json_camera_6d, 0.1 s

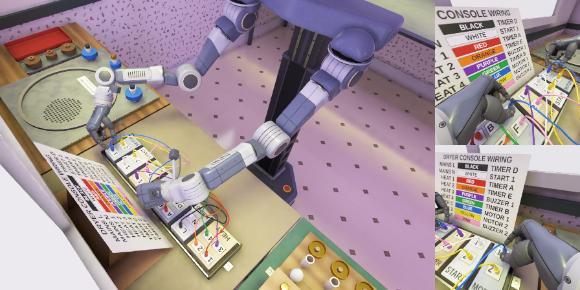R -393 -6 1040, 35 84 41, -66 53 -53, 8, tips 15 30 125, 15 63 126, 6 43 73, -10 40 65, -21 38 58. L -226 138 938, -25 6 97, 94 -21 26, 8, tips 15 -30 124, 15 -63 125, 7 -43 74, -10 -41 65, -22 -40 59. Base. Camera 920, 7 -62 -78
{"right": {"position": [-0.393, -0.006, 1.040], "rotation": [0.664, 0.080, -0.743, -0.658, 0.534, -0.531], "gripper": 0.008, "thumb": [0.015, 0.030, 0.125], "index": [0.015, 0.063, 0.126], "middle": [0.006, 0.043, 0.073], "ring": [-0.010, 0.040, 0.065], "little": [-0.021, 0.038, 0.058]}, "left": {"position": [-0.226, 0.138, 0.938], "rotation": [-0.214, -0.977, 0.005, 0.944, -0.205, 0.258], "gripper": 0.008, "thumb": [0.015, -0.030, 0.124], "index": [0.015, -0.063, 0.125], "middle": [0.007, -0.043, 0.074], "ring": [-0.010, -0.041, 0.065], "little": [-0.022, -0.040, 0.059]}, "base": [0.000, 0.000, 0.000]}

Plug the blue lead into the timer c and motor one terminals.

{"right": {"position": [-0.392, -0.006, 1.041], "rotation": [0.664, 0.079, -0.743, -0.658, 0.534, -0.531], "gripper": 0.007, "thumb": [0.015, 0.033, 0.124], "index": [0.016, 0.060, 0.126], "middle": [0.006, 0.043, 0.074], "ring": [-0.010, 0.040, 0.066], "little": [-0.021, 0.038, 0.058]}, "left": {"position": [-0.226, 0.138, 0.938], "rotation": [-0.214, -0.977, 0.005, 0.944, -0.205, 0.258], "gripper": 0.007, "thumb": [0.015, -0.032, 0.124], "index": [0.015, -0.061, 0.125], "middle": [0.007, -0.043, 0.073], "ring": [-0.010, -0.040, 0.066], "little": [-0.021, -0.040, 0.058]}, "base": [0.000, 0.000, 0.000]}
